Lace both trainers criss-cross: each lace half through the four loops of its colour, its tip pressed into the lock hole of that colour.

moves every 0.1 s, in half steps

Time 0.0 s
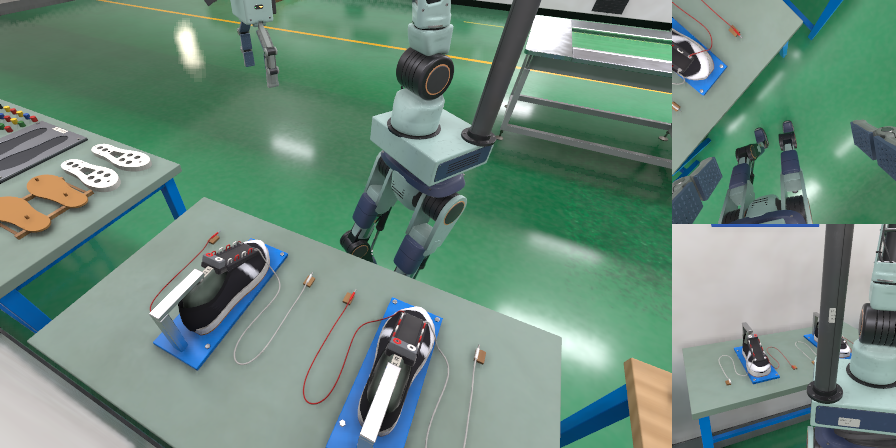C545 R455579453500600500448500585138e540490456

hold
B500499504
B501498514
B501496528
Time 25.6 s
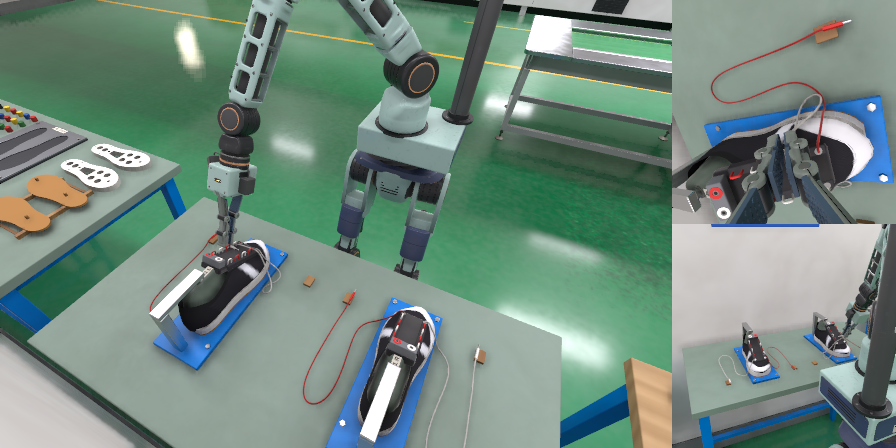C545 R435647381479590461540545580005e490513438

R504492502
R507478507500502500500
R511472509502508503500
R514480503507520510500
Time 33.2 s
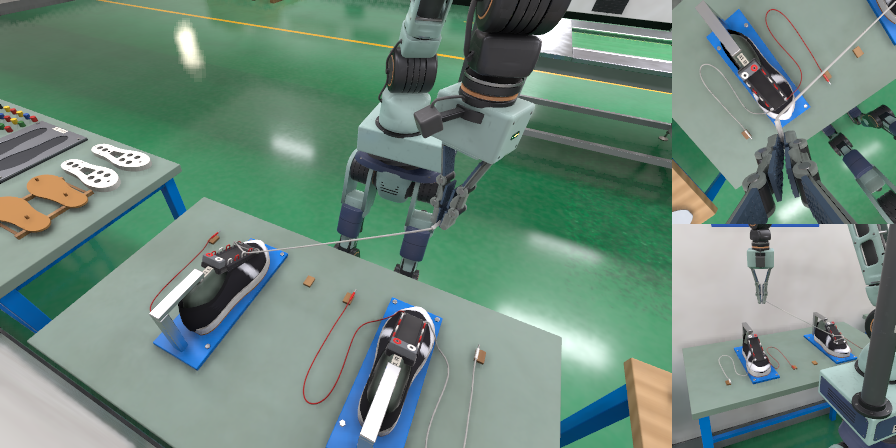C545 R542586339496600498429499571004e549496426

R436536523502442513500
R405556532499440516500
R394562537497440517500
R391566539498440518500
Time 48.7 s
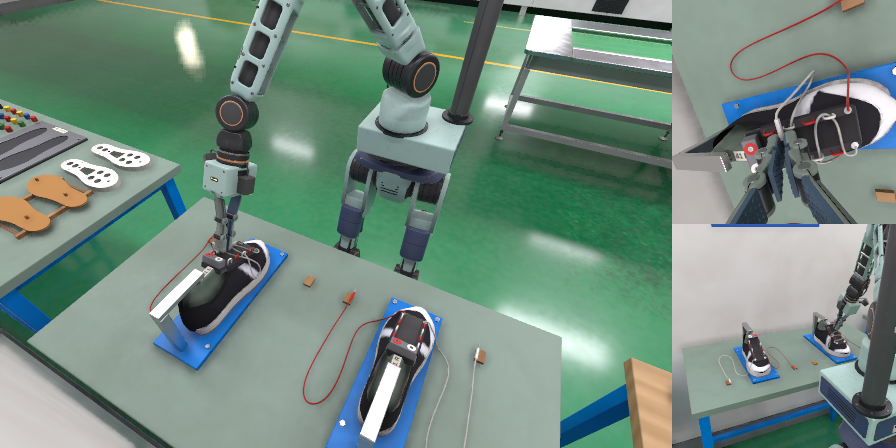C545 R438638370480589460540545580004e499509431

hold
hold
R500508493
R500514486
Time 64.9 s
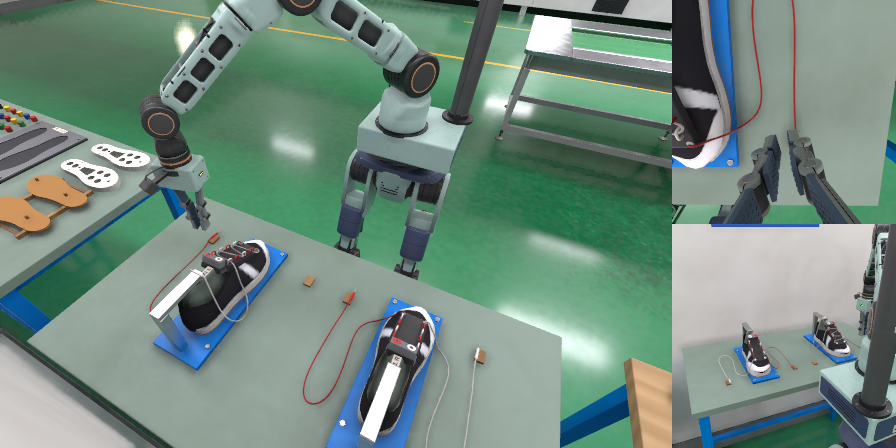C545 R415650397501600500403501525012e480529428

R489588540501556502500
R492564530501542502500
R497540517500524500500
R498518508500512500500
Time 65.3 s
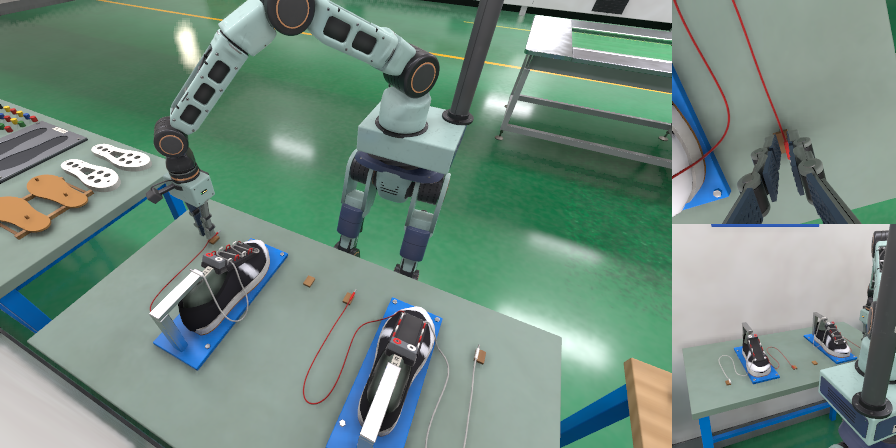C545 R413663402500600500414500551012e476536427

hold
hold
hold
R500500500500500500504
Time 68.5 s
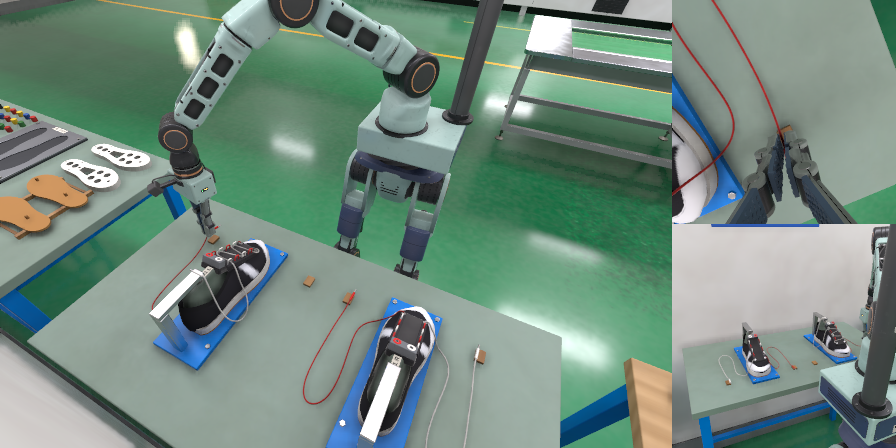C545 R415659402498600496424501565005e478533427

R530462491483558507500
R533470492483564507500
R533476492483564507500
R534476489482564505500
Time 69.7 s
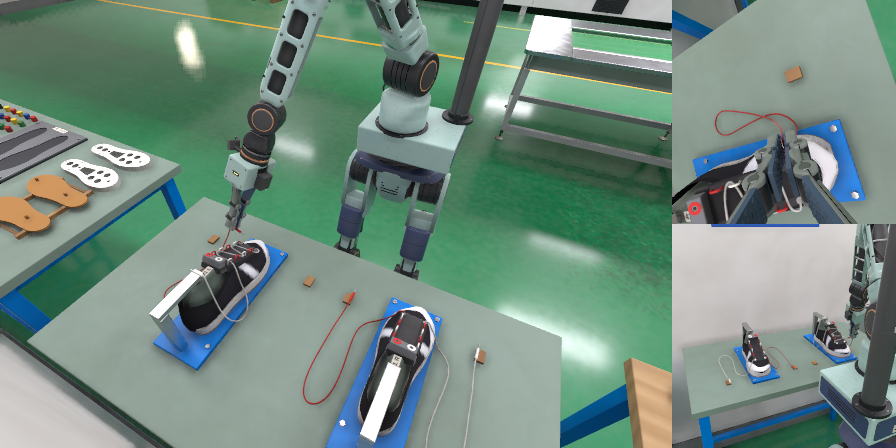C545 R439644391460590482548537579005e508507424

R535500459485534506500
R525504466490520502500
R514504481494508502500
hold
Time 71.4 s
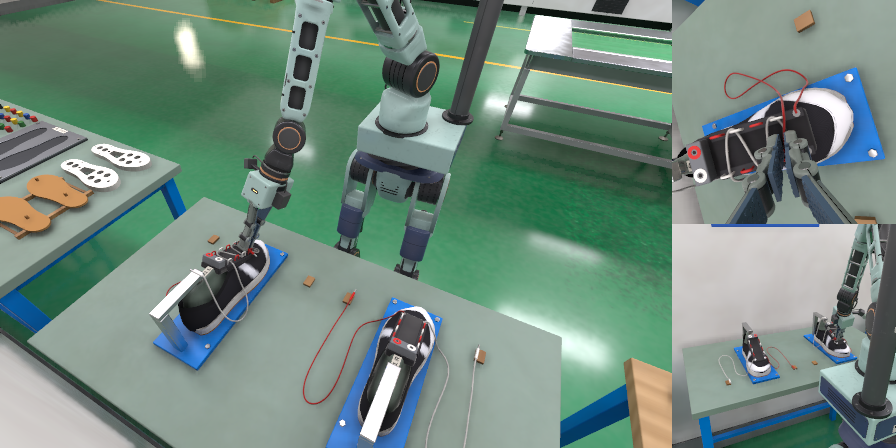C545 R448647378460587472541545580005e502508427

R502500496499496498510
R502500499500500500506
hold
hold
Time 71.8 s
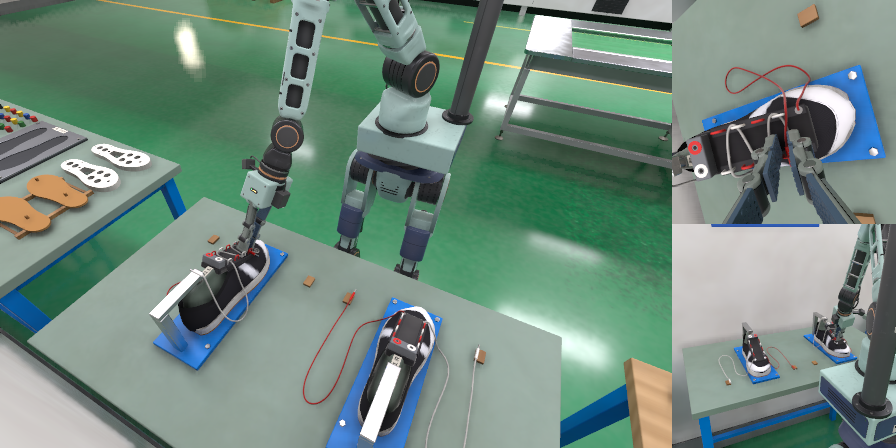C545 R448647377461587471540545580012e502508428

R501500502499498498500
R502492503497496495500
R503482508495496489500
R507476510493492486500
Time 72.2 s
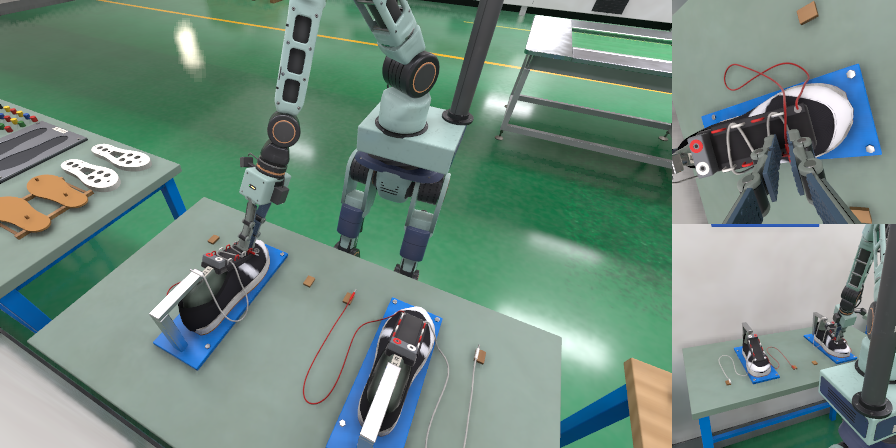C545 R449646378466588468540545580012e500507433

R507478507491490484500
R511490495491490484500
R516502484493492486500
R514506488496496491500
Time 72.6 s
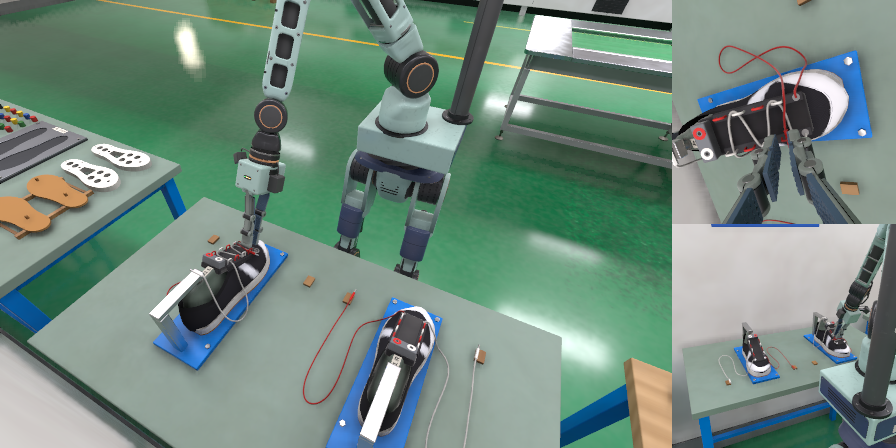C545 R451643378478589461540545580012e495507443

hold
hold
hold
R516510491
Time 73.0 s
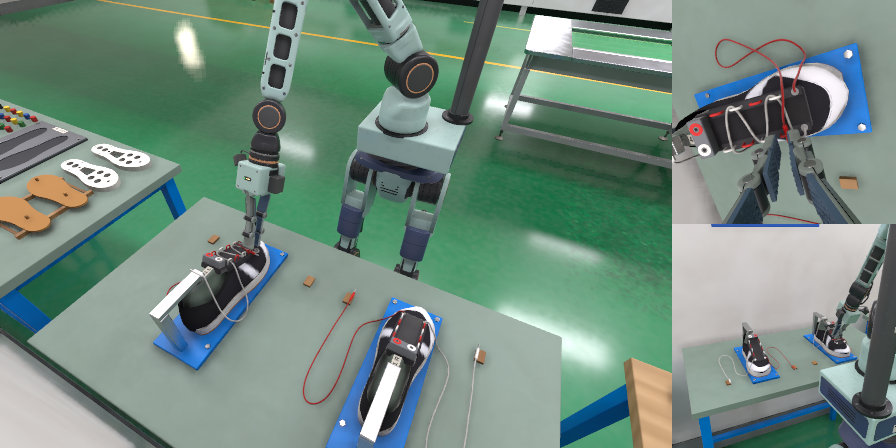C545 R452643377480589460540545580012e495508444

R529518485
R522524482
R505526487
R493518493
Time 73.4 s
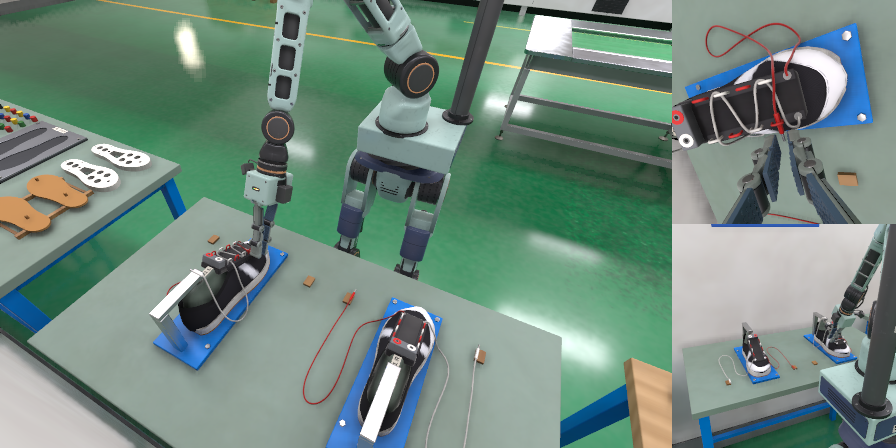C545 R456648374480589460540545580012e492510440

R488508501
hold
R497500502500500500488
hold
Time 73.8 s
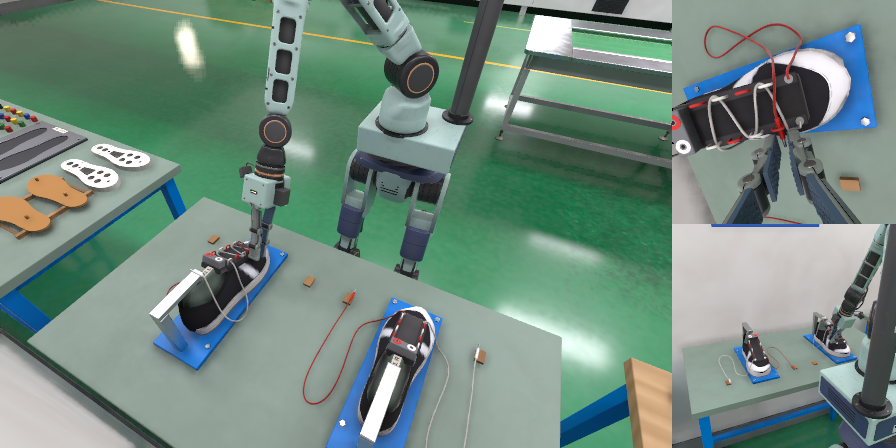C545 R455649374480590460540545580012e491511440

hold
hold
hold
hold
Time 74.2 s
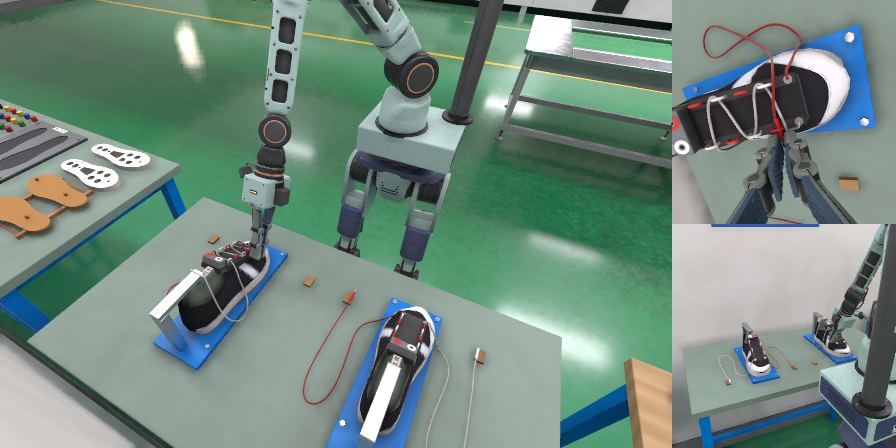C545 R455649374480590460540544580004e491511441

R497498499
R511496495
R526494489501498502500
R540484484504486502500
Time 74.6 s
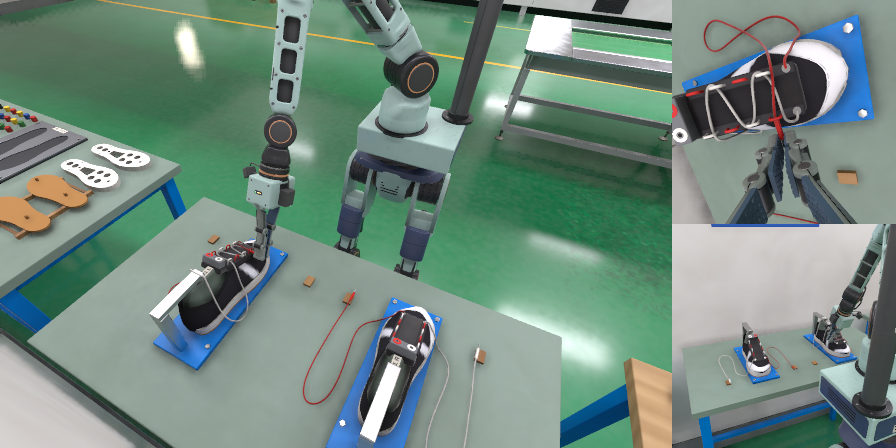C545 R459648372480590460538544581004e493510439

R546474483509470503500
R554462480515454504500
R561452475519442506500
R565448474521436505500
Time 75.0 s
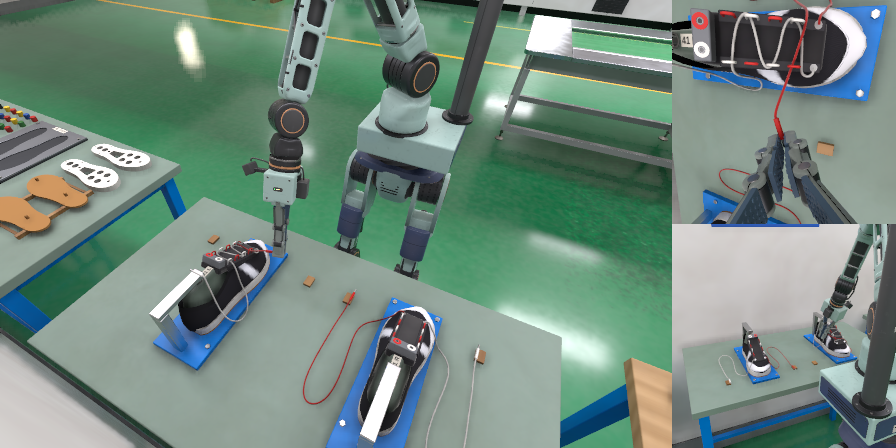C545 R471639367490593466503535594004e506504433

R566448476521436505500
R566448476521436505500
R566448476522436507500
R566448476520436508500
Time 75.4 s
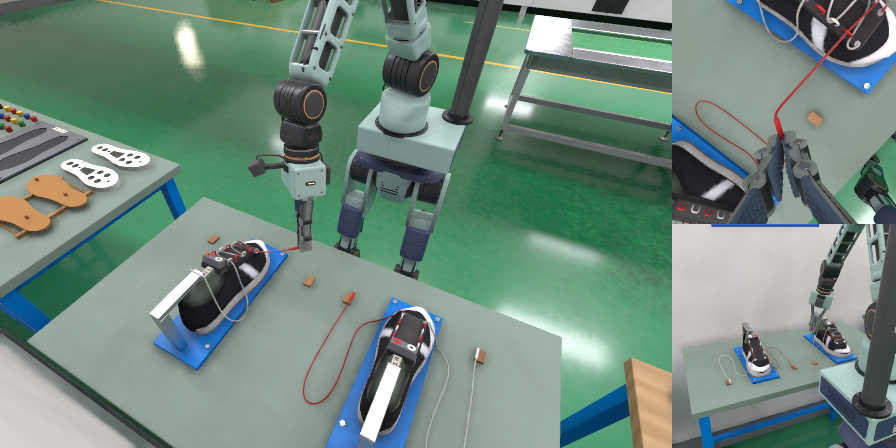C545 R486627362499598479456519588004e519499431

R563450476519438506500
R556454478519436506500
R546462483517436507500
R528476491514436510500
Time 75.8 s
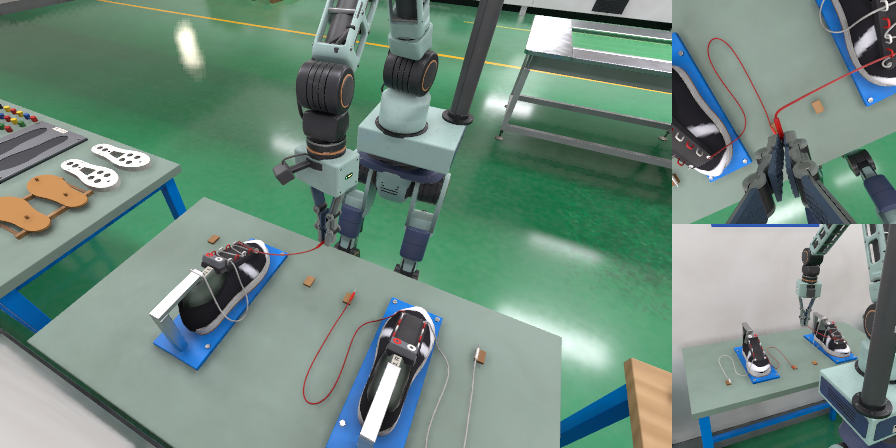C545 R497618358500600493419504558004e524498430

R512486496509436513500
R491500504506438515500
R475512513503436518500
R456524518498436518500
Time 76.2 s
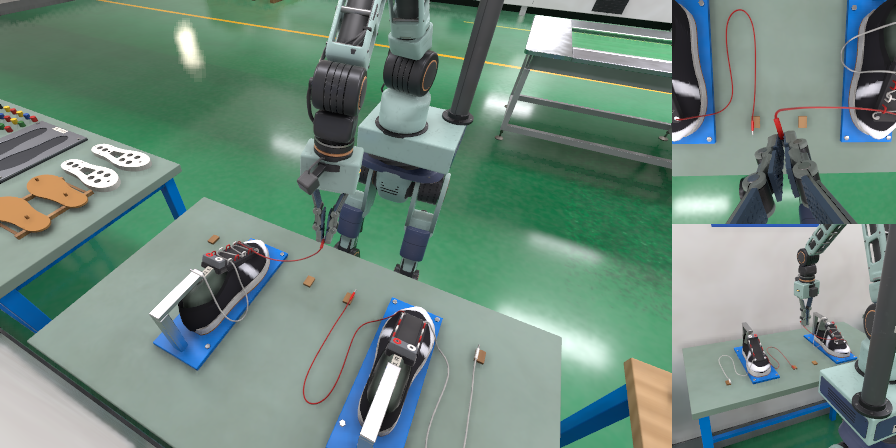C545 R494619360490599494401491513004e525497430

R443532523495436521500
R435538526493436522500
R435540526493438522500
R433540527493438522500
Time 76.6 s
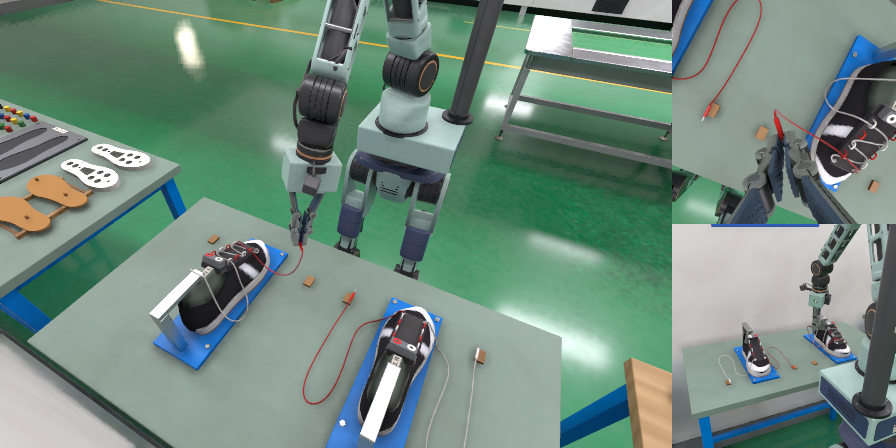C545 R480627365480596482409475466004e521497433

R432540528493436522500
R432538528492436520500
R432540528492438520500
R432536525494448516500
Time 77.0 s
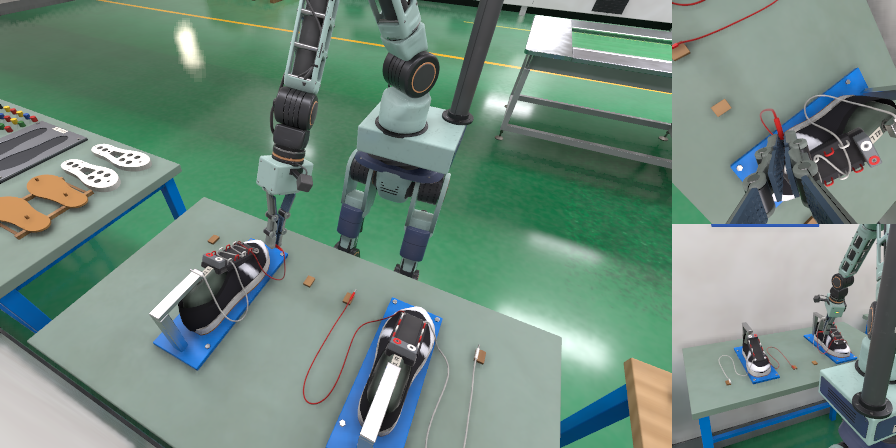C545 R466635371478592469435462434004e509501438

R433532522496458515500
R433528522495470511500
R439522521497480507500
R448516516499486506500
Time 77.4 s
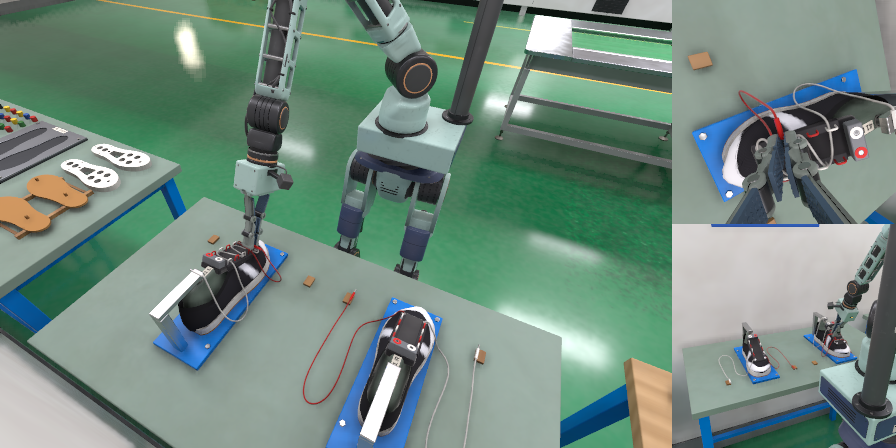C545 R450642376480590461458456421004e492508447

R464512511498492504500
R482506505
hold
R500500500
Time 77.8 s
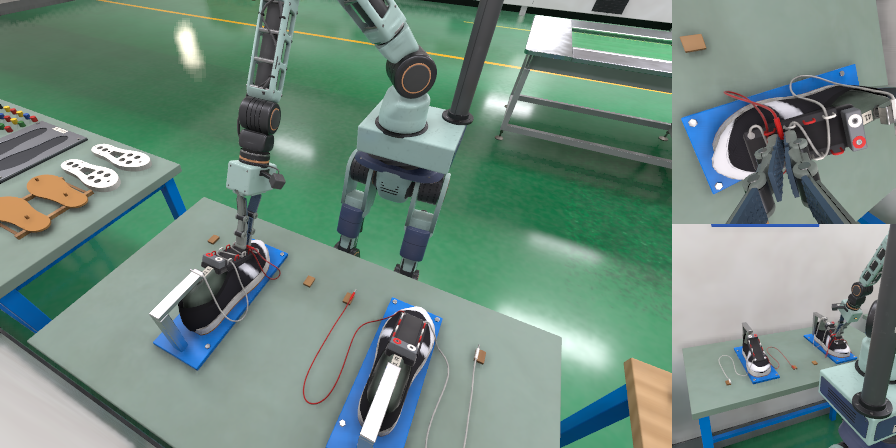C545 R447643377479589460460455420004e488511451

hold
R499502498
R494510499
R492520498
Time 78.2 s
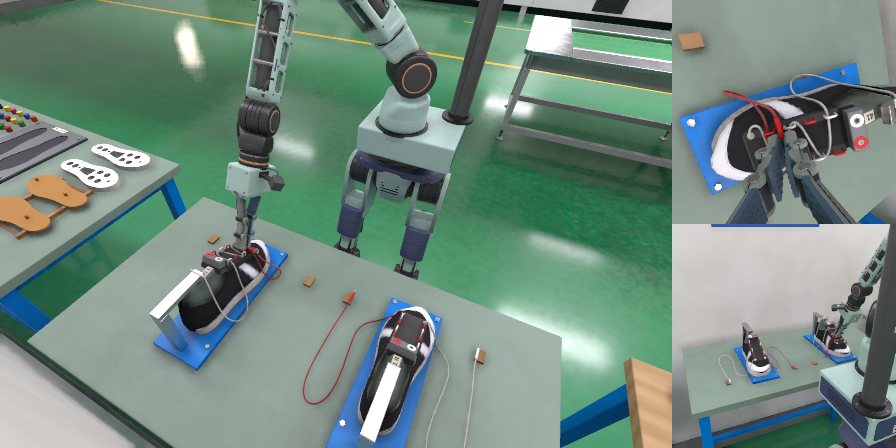C545 R446645377479589460460455420004e487512450

R492518496
R497514495
hold
R500502500502500499510
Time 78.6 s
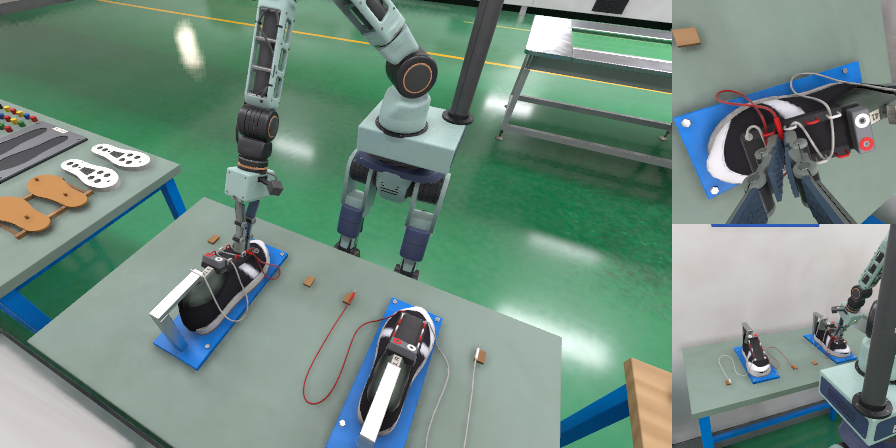C545 R445647376479589460460455420005e486514448

R499504498502500499506
hold
hold
R499502498
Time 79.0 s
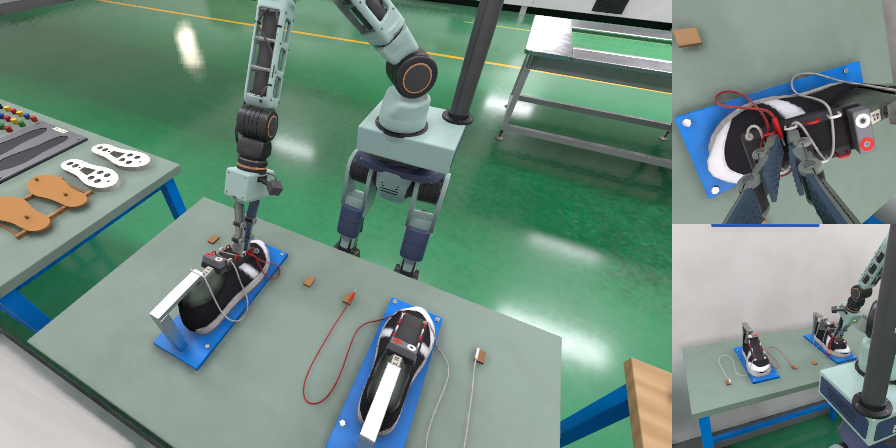C545 R445647376480589460460455420011e486514449

R502494503
R503484508
R506478508
R512478506
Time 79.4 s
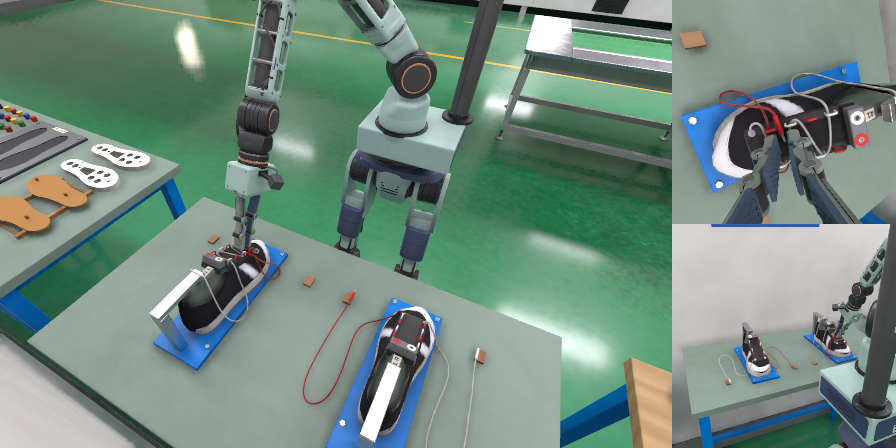C545 R446644378480589460460455420012e487512451

R524486496
R537496484
R540504480
R529506482
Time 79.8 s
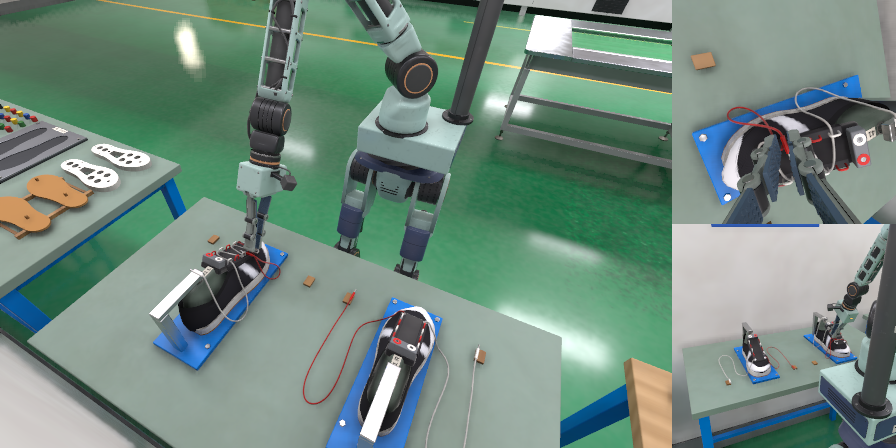C545 R454643375480589460460455420012e492508447

R516506491
R505502497
hold
hold
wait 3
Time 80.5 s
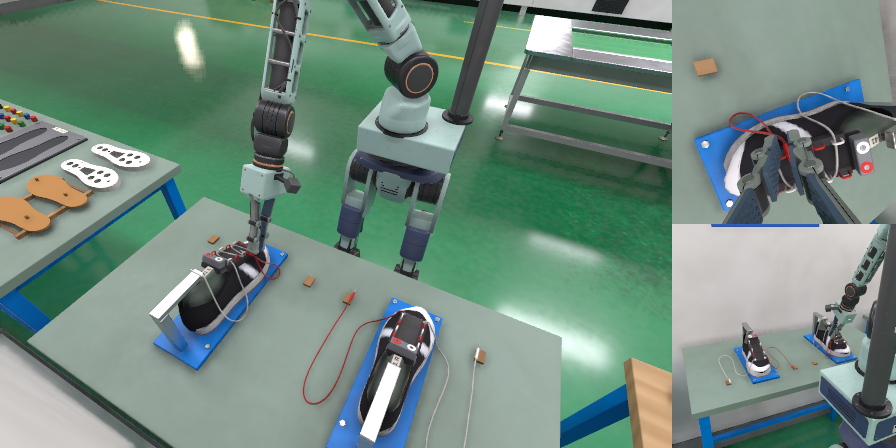C545 R455643374480589460460455420012e494508444

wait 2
R499506496
R499514491
R496520491
R495520493
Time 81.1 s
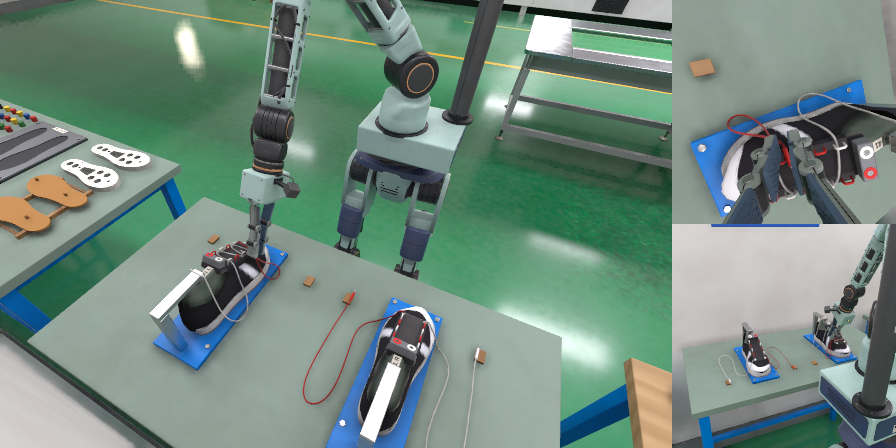C545 R454646372480589460460455420012e493510441

R495512496
R493504500
hold
hold
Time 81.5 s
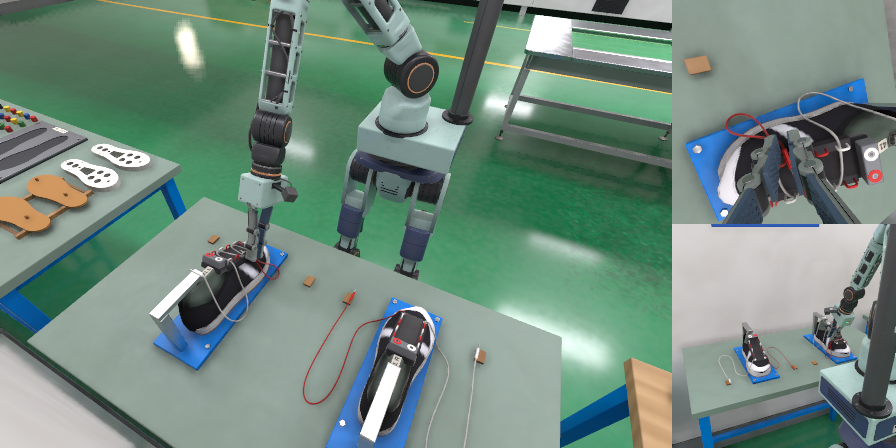C545 R453648372480589460460455420012e492511440

R498500501
R498500501500500500488
hold
hold
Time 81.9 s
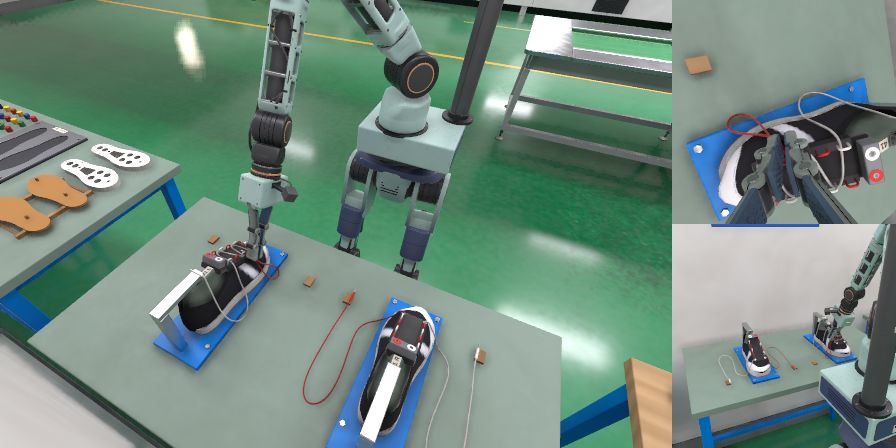C545 R453648372480589460460455420005e491511440

hold
hold
hold
R499492503
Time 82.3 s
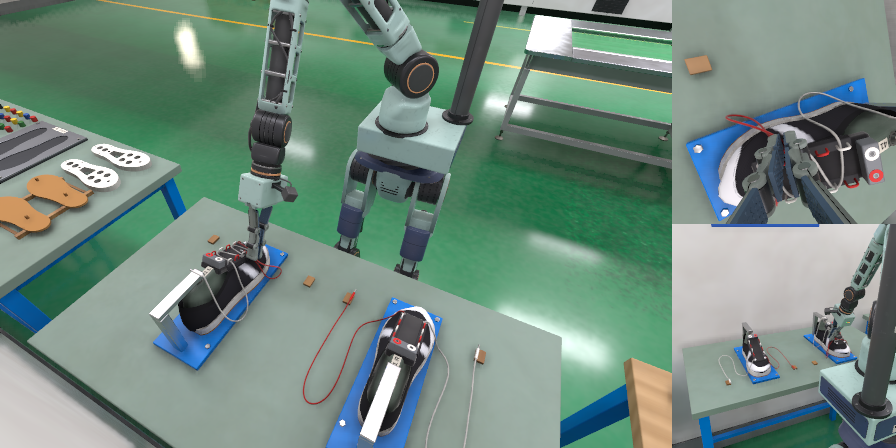C545 R453648372480589460460455420004e491511440

R502478510500498500500
R503476515501492497500
R498484511499486491500
R489490505496480488500e429550612
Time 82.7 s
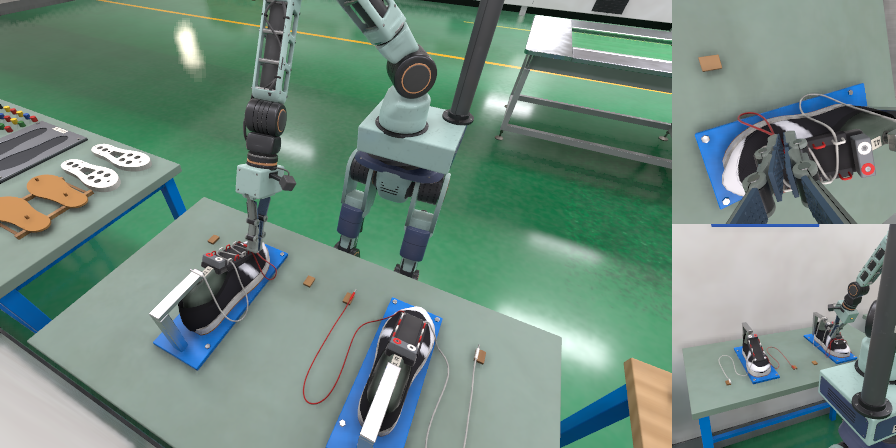C545 R453644375486590459464457417004e487512452

R483492504493476486500e422574620
R481494504490472482500e424596616
R481496504493472483500e437600595
R483500504494474485500e452592565
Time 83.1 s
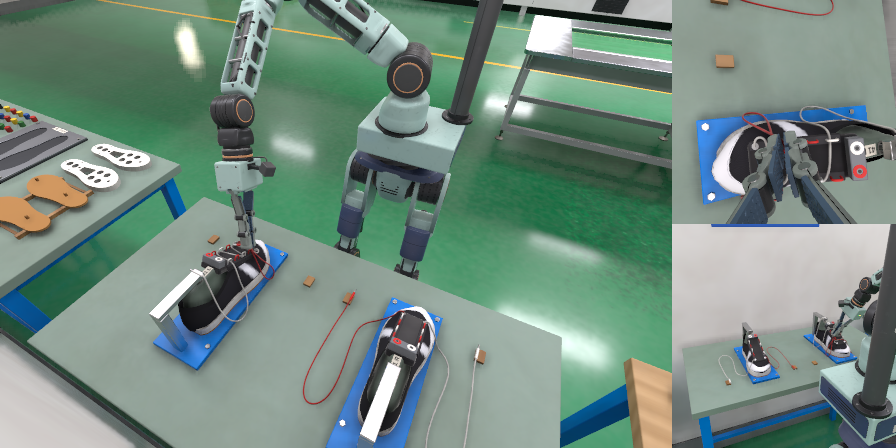C545 R449642376506589454476457413004e472530475

R490502502496482491500
hold
hold
R502500499
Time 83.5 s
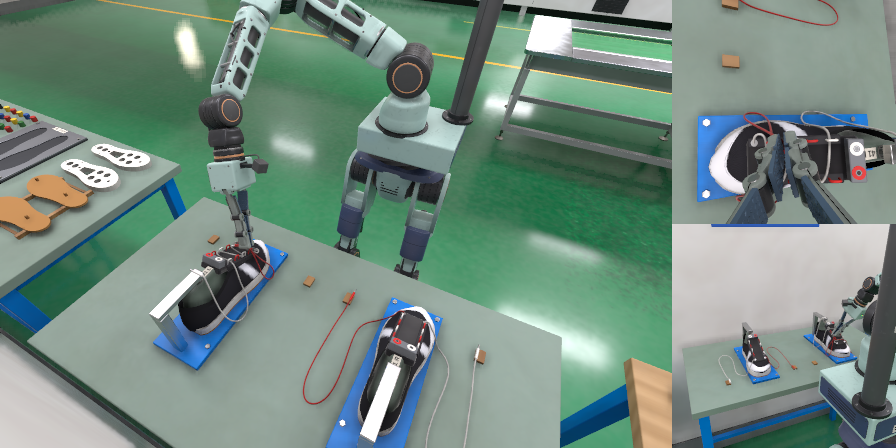C545 R448643376512588454480456412004e468538479

hold
hold
hold
R492506498499504498500
R484512499498508497500
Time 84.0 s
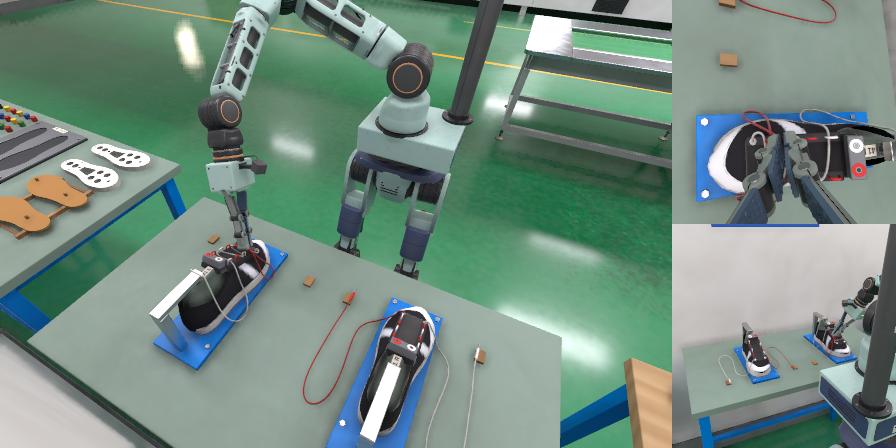C545 R447644376511588453478456413004e468538479

R483510500497510495500
R481504501497514495500
R481504501500518500500
R483506500501520504500
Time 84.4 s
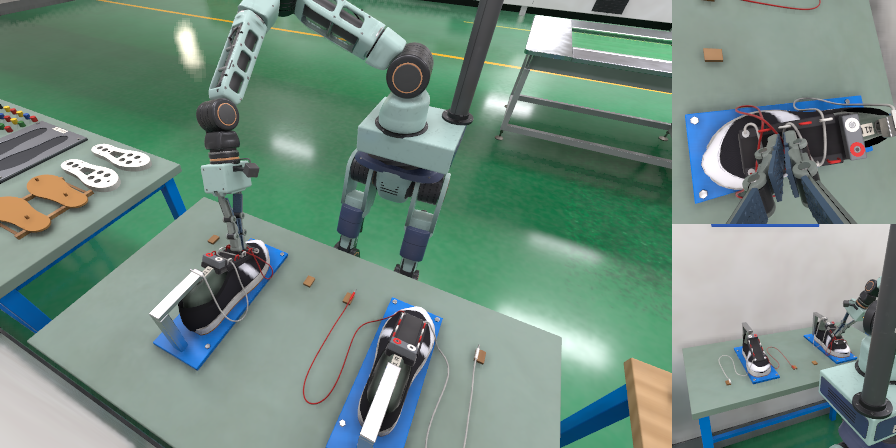C545 R443645376507587451467455417004e468539479

R484506499503520508500
R484506501505518507500
R491502501502510503500
R494500502501504502510
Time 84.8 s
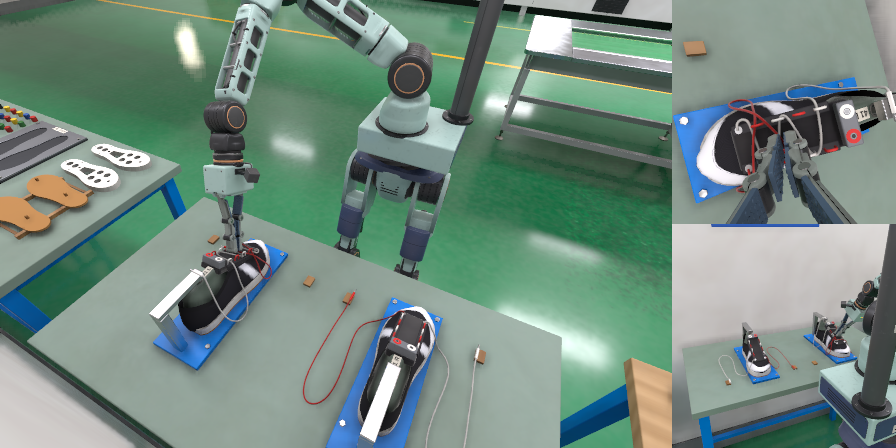C545 R441646376499588452460455420004e470533474

R496500501501500502506
R497502502
R497502502500500500500
hold
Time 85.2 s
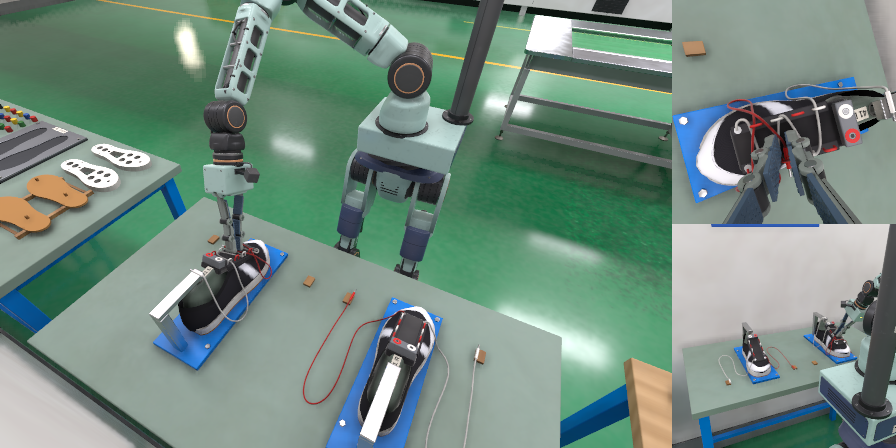C545 R441645376499588452460455420012e470532474

R499494506502502506500
R502484510505506511500
R506478513509508516500
R504480512510510518500
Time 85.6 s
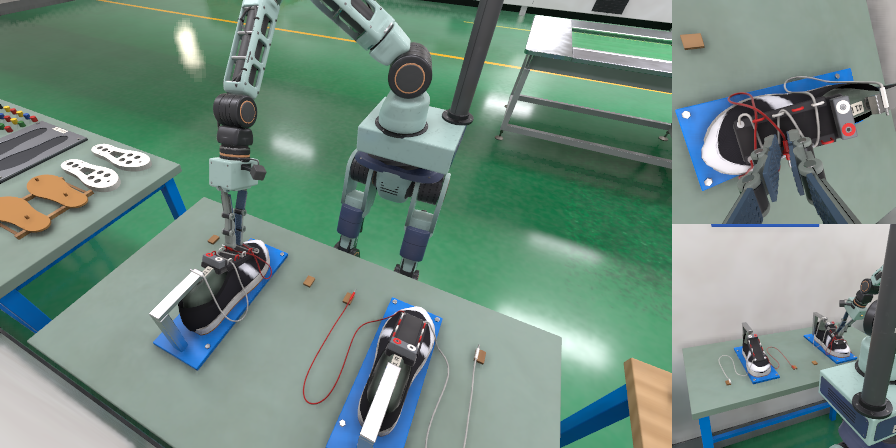C545 R441642378489589456460455420012e476523469

R491492511509510516500
R480506514508506512500
R484508511506504508500
R493502505502502503500
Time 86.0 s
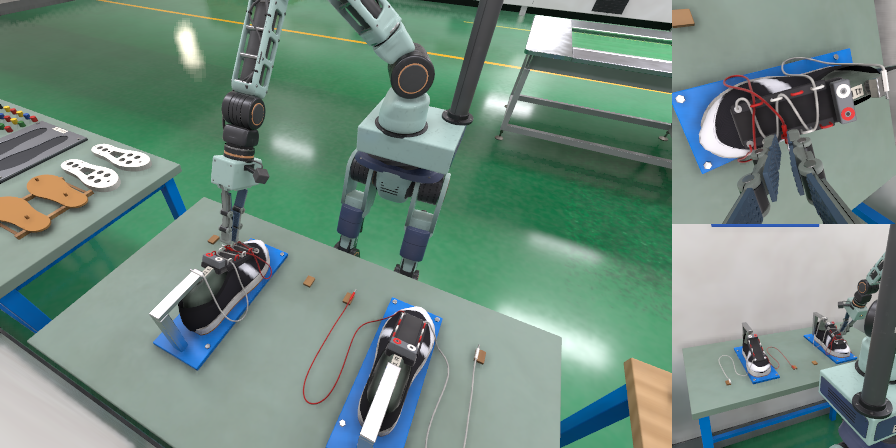C545 R438642380479589460460455420012e483515459

hold
hold
R476506507
R456512514
